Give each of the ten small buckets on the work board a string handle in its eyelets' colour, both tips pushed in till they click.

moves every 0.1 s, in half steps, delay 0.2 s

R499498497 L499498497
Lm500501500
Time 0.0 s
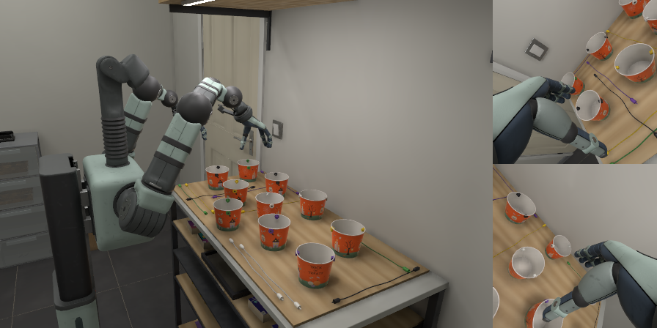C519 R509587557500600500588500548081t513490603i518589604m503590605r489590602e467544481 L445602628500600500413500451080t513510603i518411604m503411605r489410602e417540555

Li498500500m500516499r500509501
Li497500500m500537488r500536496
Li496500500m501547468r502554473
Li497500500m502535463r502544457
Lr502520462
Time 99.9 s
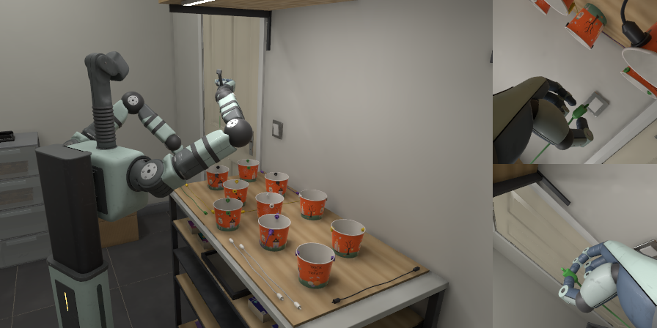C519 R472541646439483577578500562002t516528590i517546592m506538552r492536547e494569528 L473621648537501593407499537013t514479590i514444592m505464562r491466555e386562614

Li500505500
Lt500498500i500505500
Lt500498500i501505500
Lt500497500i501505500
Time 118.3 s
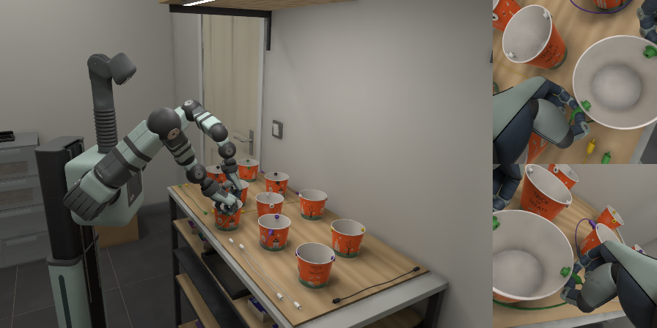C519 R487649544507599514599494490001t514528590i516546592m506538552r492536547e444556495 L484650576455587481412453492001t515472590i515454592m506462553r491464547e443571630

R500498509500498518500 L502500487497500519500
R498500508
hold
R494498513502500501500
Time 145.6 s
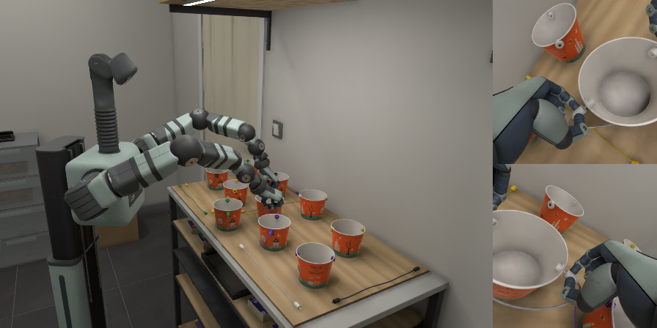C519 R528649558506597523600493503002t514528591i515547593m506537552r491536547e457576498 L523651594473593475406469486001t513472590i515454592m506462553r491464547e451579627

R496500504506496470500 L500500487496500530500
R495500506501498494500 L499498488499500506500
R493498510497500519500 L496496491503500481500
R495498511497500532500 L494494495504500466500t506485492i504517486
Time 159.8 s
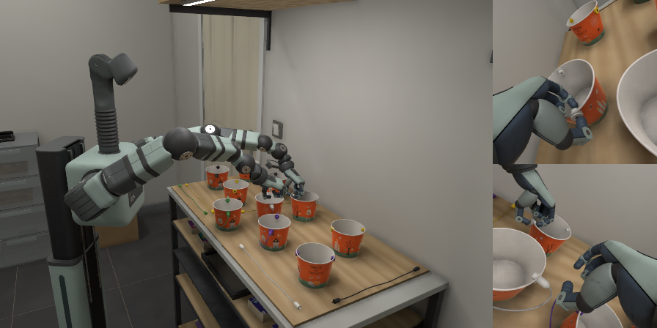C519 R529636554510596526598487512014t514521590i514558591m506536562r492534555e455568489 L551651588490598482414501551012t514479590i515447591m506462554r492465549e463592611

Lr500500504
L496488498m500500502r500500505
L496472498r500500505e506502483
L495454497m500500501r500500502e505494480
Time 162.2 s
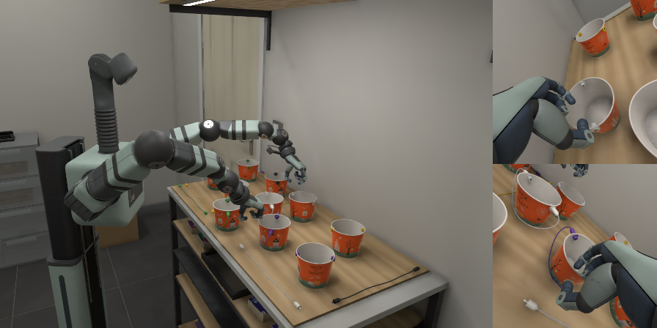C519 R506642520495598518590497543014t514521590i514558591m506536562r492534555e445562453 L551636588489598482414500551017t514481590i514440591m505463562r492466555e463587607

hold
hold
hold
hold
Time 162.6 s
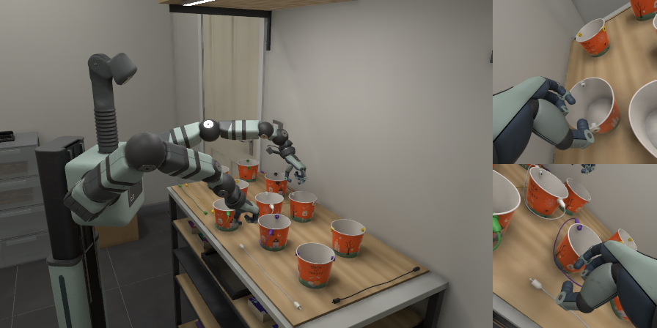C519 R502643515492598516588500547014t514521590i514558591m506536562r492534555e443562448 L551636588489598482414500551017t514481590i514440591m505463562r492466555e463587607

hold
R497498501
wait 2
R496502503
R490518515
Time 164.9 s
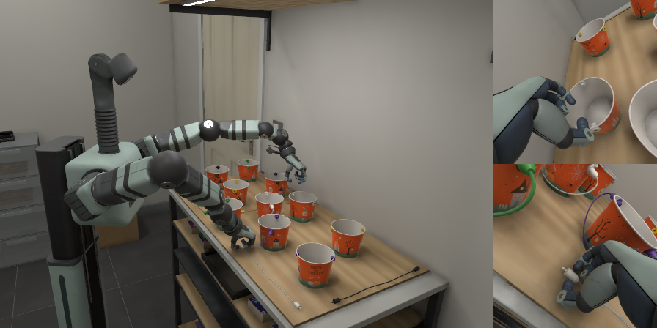C519 R500668520492598516588500547009t514524590i515554591m506536562r492534555e454575454 L551636588489598482414500551014t514479590i514442591m505463562r492466555e463587607

Rt500502500i501495500
Rt500502500i501495500
Rt500503500i501495500 Lt500501500
Rt500500499i500499499
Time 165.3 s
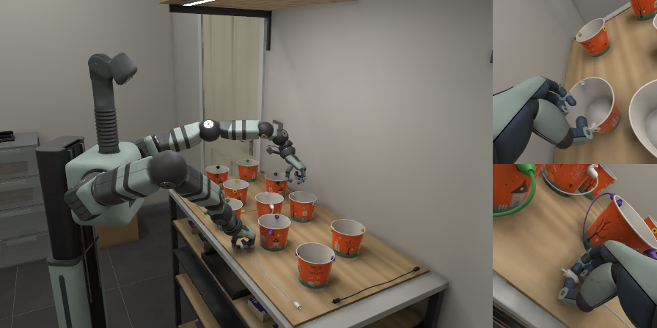C519 R500668520492598516588500547004t515527590i515549592m506536562r492534555e454575454 L551636588489598482414500551012t514478591i514443591m505463562r492466555e463587607

Rt501504497i501495496m500500499r500500499
Rt501509495i501492494m500500497r500500497
R496498498t501510495i502491494
R497488501t501512495i502489494m500500497
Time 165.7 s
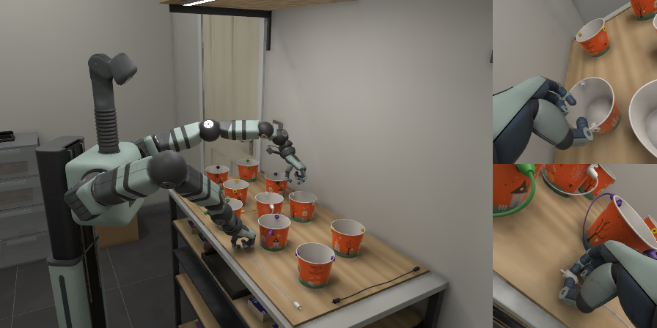C519 R500668520492598516588500547002t515527590i516547591m506536562r492534555e454575454 L551636588489598482414500551013t514479591i514442592m505463562r492466555e463587607

R496472503m500500497r500500498
R491448513r500500498e486474502
R487424522m500500497r500500498e478460504
R485404526
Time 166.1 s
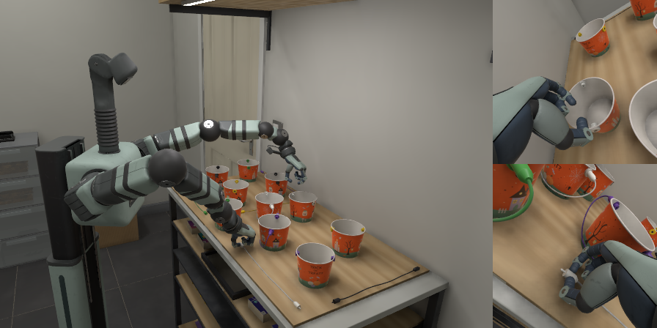C519 R500665520492598516588500547002t515528590i518547592m506536558r492534552e453573454 L551636588489598482414500551013t514479591i514442592m505463562r492466555e463587607

R486392520502500501500m500500498r500500498 L493500496501500498500
R493392496515506501500 L480502481506504492500
R502396470528512503500m500501498r500501498 L466500461510508485500
R506404443535514502500 L453496438516512477500
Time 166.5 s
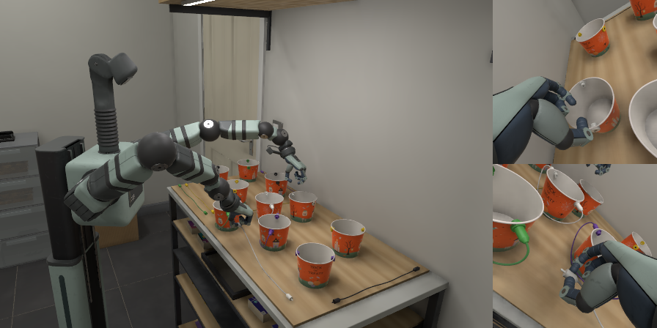C519 R498650524492598516588499547001t515528590i517547592m506536555r492534550e446562455 L551636588489598482414500551013t514479591i514442592m505463562r492466555e463586607

R509410428537516503500 L447492424519516471500
R514422418537516503500r499501499 L447492418520518470500
R521430414537514503500 L453492416517518471500
R528436413535514502500e457552429 L457492416517518471500
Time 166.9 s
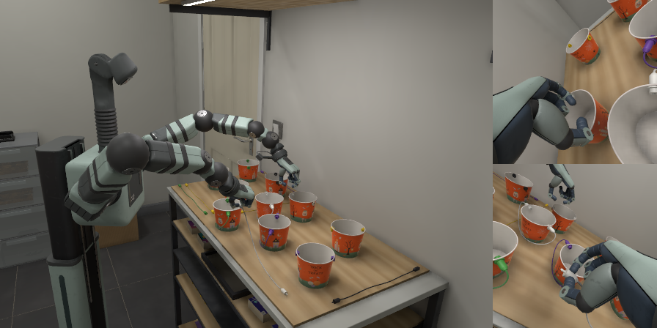C519 R499626516493592539593491537002t515528590i517547592m506537553r492535548e434562438 L543636577504600493419507559013t514479591i514442592m505463562r492466555e456578618

R533442412535516502500 L460490415517520471500e498482486
R540450411535516502500 L462488416518520469500e503484477
R550456413535516502500 L464488417519520471500
R561458419538516501500 L467486419519520471500
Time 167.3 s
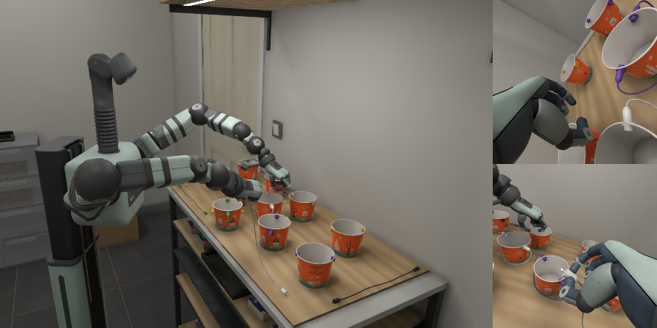C519 R505611498497578562596485523002t515528590i517547592m506537553r491536547e423572422 L535634560526597504431515571013t514479591i514442592m505463562r492466555e453572618

R566456426538514501500 L469486419517520471500
R567444438535514502500 L471486420517518471500
R565428455535516502500 L470484422518518469500
R557414475535516502500 L469484424520518470500e505486440
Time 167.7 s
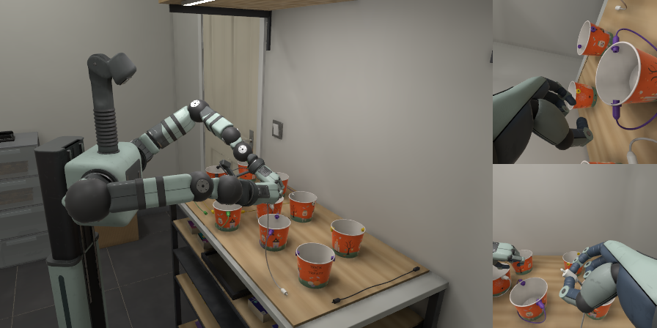C519 R517602481504559581598482508002t515528590i517547592m506537553r491536547e423580418 L529631542547588512446518582013t514479591i514442592m505463562r492466555e453567610

R547406497535516502500 L470484427520518470500
R535402524536516500500 L472484430520518470500
R524406550538516501500 L473484433520518470500
R509420576538516501500 L470486436520516470500
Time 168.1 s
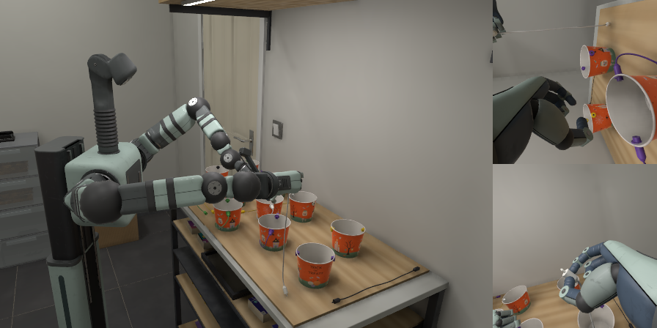C519 R531584474513537592598484493002t515528590i517547592m506537553r491536547e428580421 L524627525567573516461516591013t514479591i514442592m505463562r492466555e454563597

R499432591535516502500 L471486438520516470500
R495436598535516502500 L471486443518514469500
R497434595535516502500 L471486450518512469500
R501432579533514501500t503511495i501488492 L474490462517510475500e492500453
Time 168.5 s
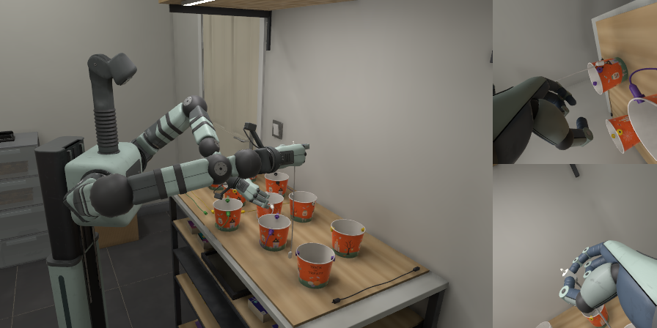C519 R534566488523512597597489478002t515528590i517547592m506537553r491536547e432578424 L519624511583554516476509597013t514479591i514442592m505463562r492466555e452560583

R506432559529512501500 L482494473512508481500
R511442537522510500500 L489496486505504489500
R508456520515508501500t501511494i502490493
R504476506509504500500
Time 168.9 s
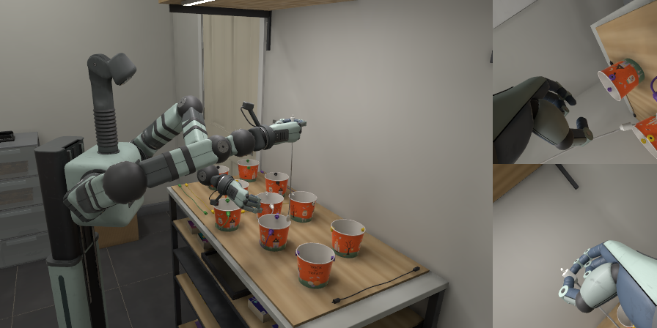C519 R535552504532489594594497467002t516527591i516546592m506537553r491536547e437573431 L515621502592536514484501599013t514479591i514442592m505463562r492466555e450559573

hold
hold
hold
hold
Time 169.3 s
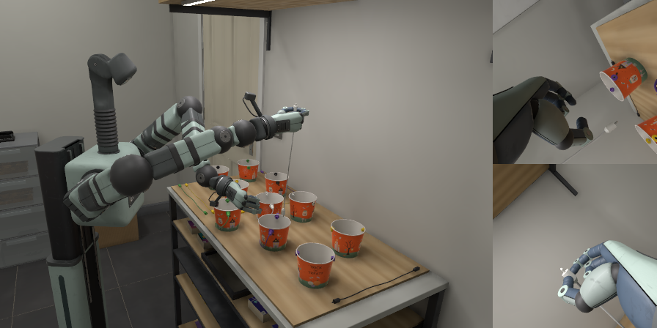C519 R537546506535482592593500464002t517527591i516546592m506537553r491536547e439571434 L515621501593534514485500599013t514479591i514442592m505463562r492466555e449559572

hold
R497498505 L497498505
R496498507 L499498506
R496498507 L499498506
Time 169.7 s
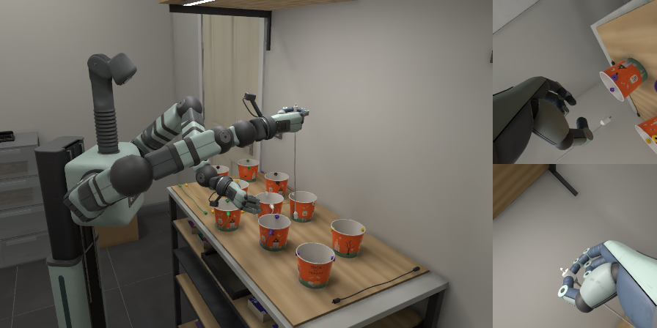C519 R537546506535482592593500464002t516527590i516546592m506537553r491536547e439571434 L515621501593534514485500599013t514479591i514442592m505463562r492466555e449559572

hold
hold
hold
hold
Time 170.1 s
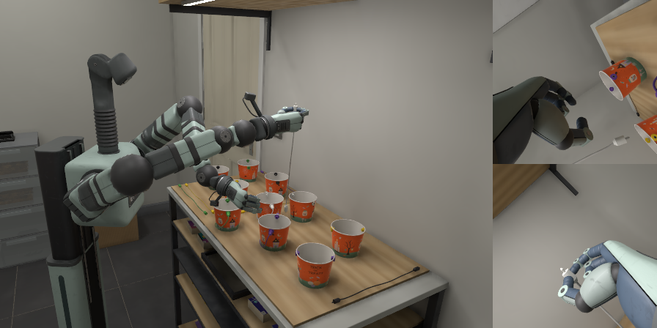C519 R537546507535482592593500464002t516527590i516546592m506537553r491536547e439571435 L515621502593534514485500599013t514479591i514442592m505463562r492466555e449559572

hold
hold
hold
hold
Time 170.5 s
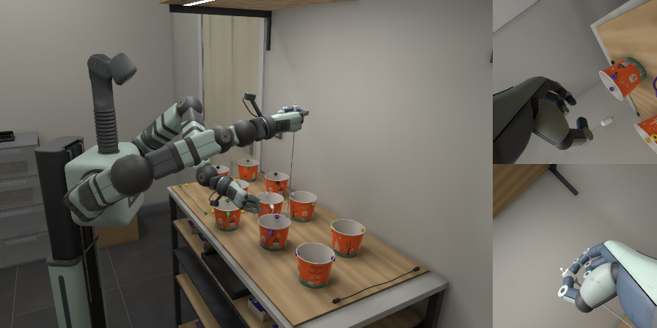C519 R537546507535482592593500464002t516527590i516546592m506537553r491536547e439571435 L515621502593534514485500599013t514479591i514442592m505463562r492466555e449559572

hold
hold
hold
hold
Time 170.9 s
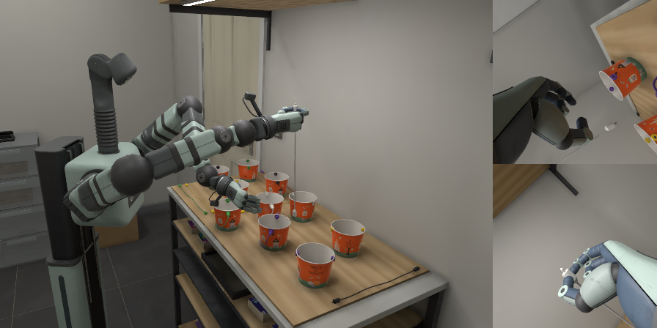C519 R537546507535482592593500464002t516527590i516546592m506537553r491536547e439571435 L515621502593534514485500599013t514479591i514442592m505463562r492466555e449559572

hold
hold
hold
hold
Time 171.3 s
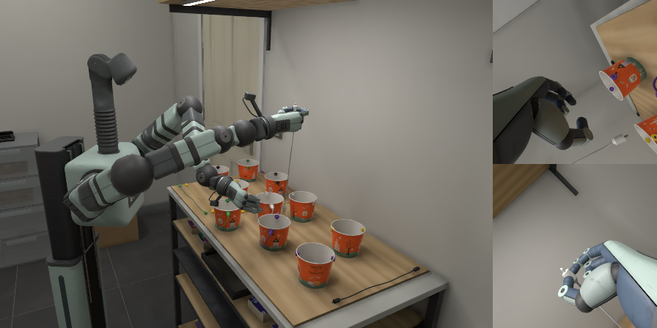C519 R537546507535482592593500464002t516527590i516546592m506537553r491536547e439571435 L515621502593534514485500599013t514479591i514442592m505463562r492466555e449559572

hold
hold
hold
hold
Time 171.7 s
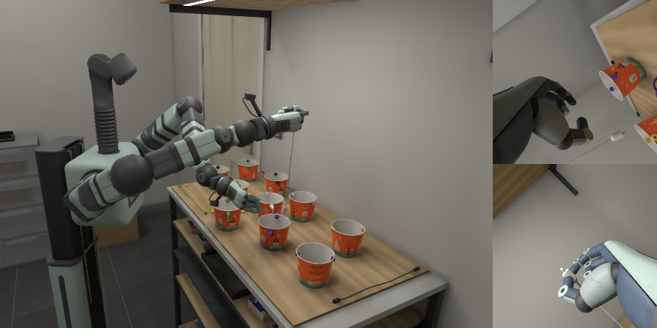C519 R537546507535482592593500464002t516527590i516546592m506537553r491536547e439571435 L515621502593534514485500599013t514479591i514442592m505463562r492466555e449559572

hold
hold
hold
hold
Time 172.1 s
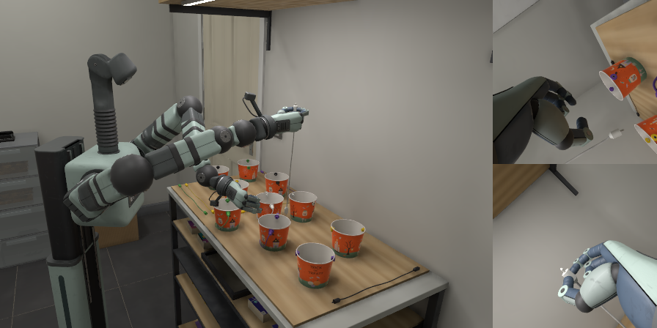C519 R537546507535482592593500464002t516527590i516546592m506537553r491536547e439571435 L515621502593534514485500599013t514479591i514442592m505463562r492466555e449559572

Rt500511495
hold
hold
hold
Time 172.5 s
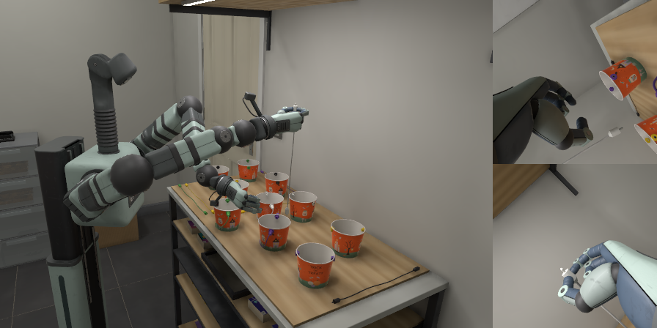C519 R537546507535482592593500464002t516527590i516546592m506537553r491536547e439571435 L515621502593534514485500599013t514479591i514442592m505463562r492466555e449559572

hold
hold
hold
hold
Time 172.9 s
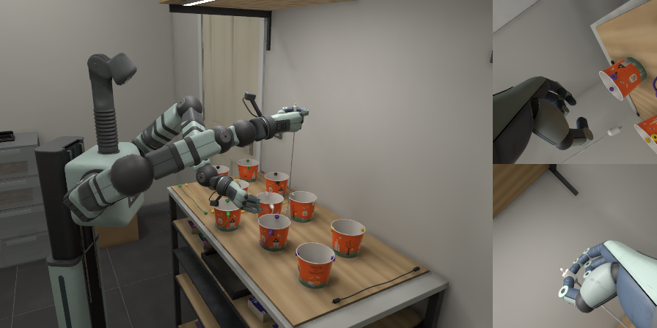C519 R537546507535482592593500464002t516527591i517546592m506537553r491536547e439571435 L515621502593534514485500599013t514479591i514442592m505463562r492466555e449559572

hold
hold
hold
hold
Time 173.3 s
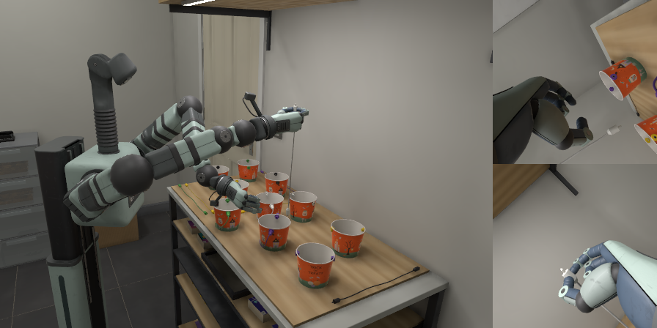C519 R537546507535482592593500464002t516527591i517546592m506537553r491536547e439571435 L515621502593534514485500599013t514479591i514442592m505463562r492466555e449559572

hold
hold
hold
hold
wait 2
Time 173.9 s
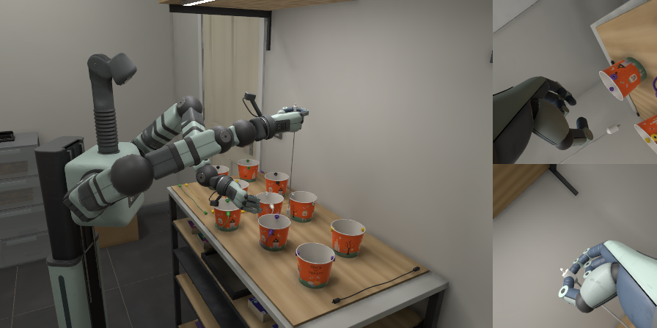C519 R537546507535482592593500464002t516527591i517546592m506537553r491536547e439571435 L515621502593534514485500599013t514479591i514442592m505463562r492466555e449559572

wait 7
L514504507
L532508512
L546512516
L549514518500502500500
L546512516
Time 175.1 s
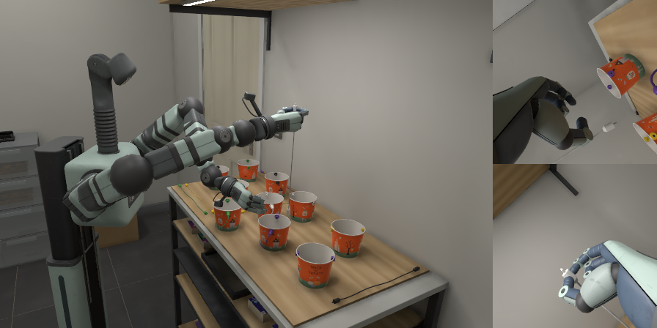C519 R537546507535482592593500464002t516527591i517546592m506537553r491536547e439571435 L519622503593534514485500599013t514479591i514442592m505463562r492466555e451560573

L534508513
L516504508
L504500504
hold
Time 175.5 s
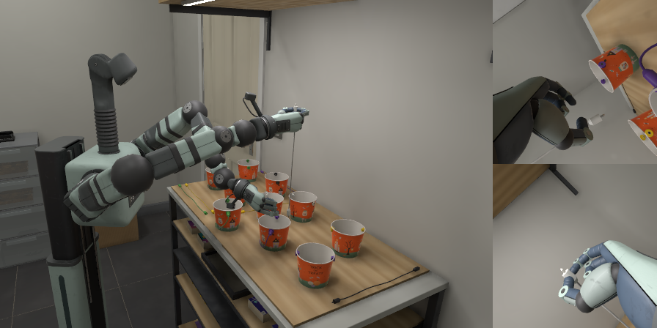C519 R537546507535482592593500464002t516527591i517546592m506537553r491536547e439571435 L528625506593534514485500599013t514479591i514442592m505463562r492466555e454563575

hold
hold
hold
hold
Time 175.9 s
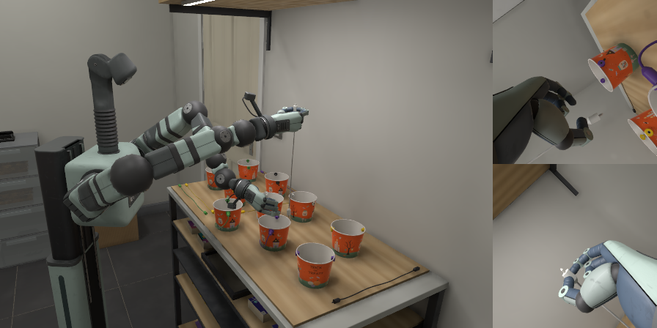C519 R537546507535482592593500464002t516527591i517546592m506537553r491536547e439571434 L529625506593534514485500599013t514479591i514442592m505463562r492466555e454563575

L496498500
hold
hold
hold
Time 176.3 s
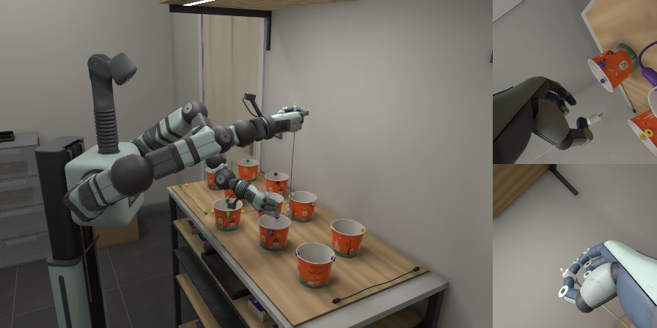C519 R537546507535482592593500464002t516527591i517546592m506537553r491536547e439571435 L529625506593534514485500599013t514479591i514442592m505463562r492466555e454564575

L519504507505500498500
L540508509511498496500e513522491
L546510510511498496500
L538508510
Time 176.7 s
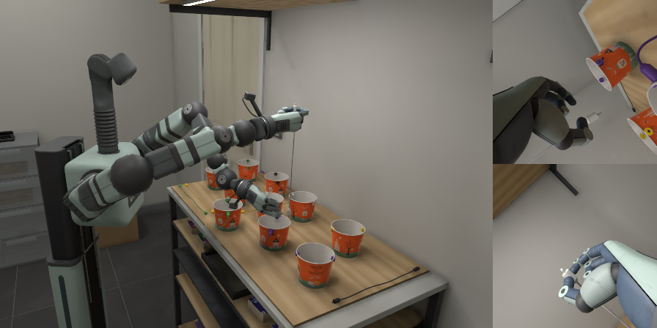C519 R537546507535482592593500464002t516527591i517546592m506537553r491536547e439571435 L531626506593533515485497599013t514479591i514442592m505463562r492466555e454564574

L520504505
L504500504
hold
hold
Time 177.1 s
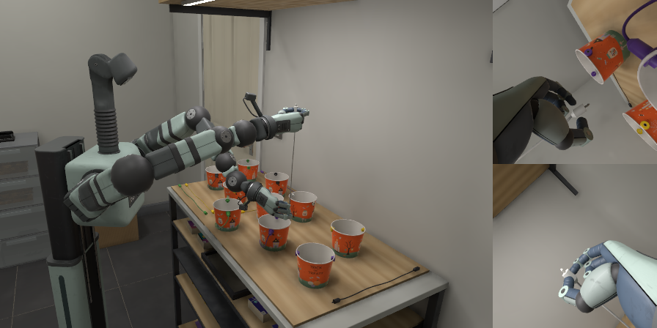C519 R537546507535482592593500464002t516527591i517546592m506537553r491536547e439571435 L538627507593531517484494599013t514479591i514442592m505463562r492466555e456568573

hold
hold
Lt501498500i500502500
Lt501495500i501505500
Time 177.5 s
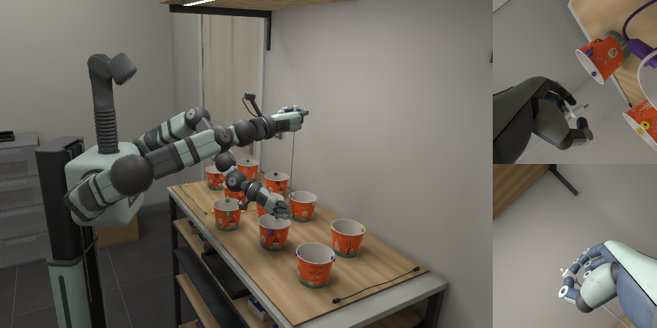C519 R537546507535482592593500464002t516527591i517546592m506537553r491536547e439571434 L538627507594531517485494599013t514479591i514442592m505463562r492466555e456568573

hold
Li500505500
Li500505500
Lt500499500i500505500
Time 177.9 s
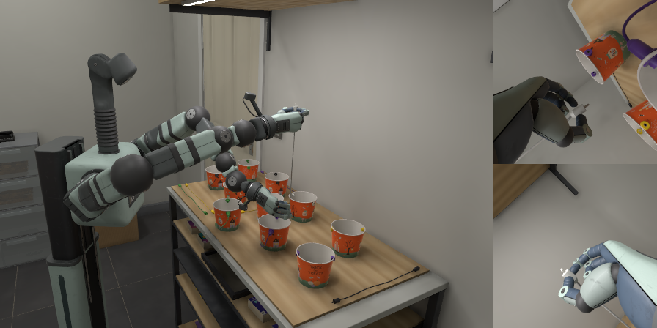C519 R537546507535482592593500464002t516527591i517546592m506537553r491536547e439571434 L538627507593531517484494599007t515475591i515447592m505463562r492466555e456568573

Lt500498500i501505500
Lt500497500i501505500
Lt500500499i500502499
Lt500496497i501505496m500500499r500500499
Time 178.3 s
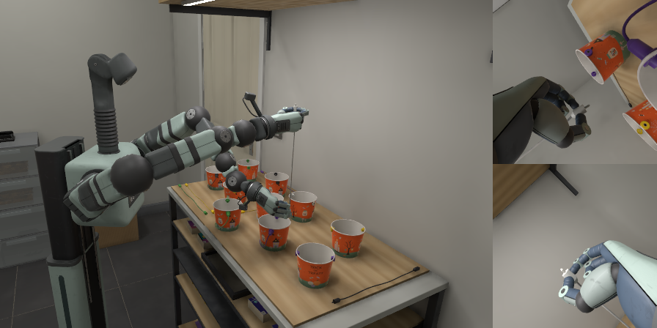C519 R537546507535482592593500464002t516527591i517546592m506537553r491536547e439571434 L538627507593531517484494599003t515473591i515451592m505463562r492466555e456568573

Lt501491495i502509494m500500497r500500497
Lt501490495i502509494
Lt501489495i501510495m500500497
Lm500500497r500500498
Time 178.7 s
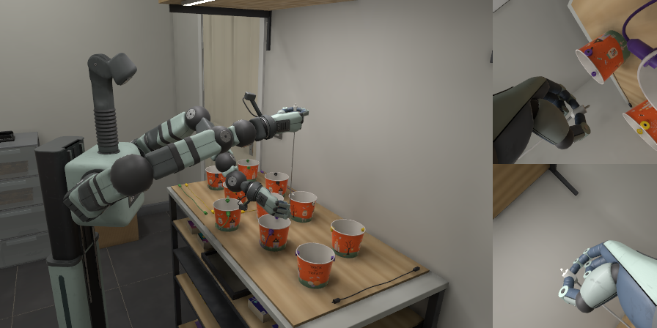C519 R537546507535482592593500464002t516527591i517546592m506537553r491536547e439571434 L538627507593531517484494599001t515473590i517453591m505463560r492466553e456568573

Lt502489495r500500498
Lm500500497r500500498
hold
Lt503492496i497506496m500500498r500500498 B500499501
